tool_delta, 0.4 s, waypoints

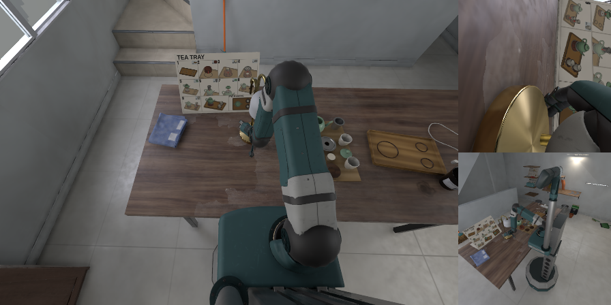R 121 829 604, 42 79 44, -72 0 69, 96, tips 13 -25 116, 20 116 118, 3 114 121. Base. Head 0 60. Camera 848, 0 87 50, 100 0 0

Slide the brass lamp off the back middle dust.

R565528452489500486500t502511504i500484506m501492502 B500500500
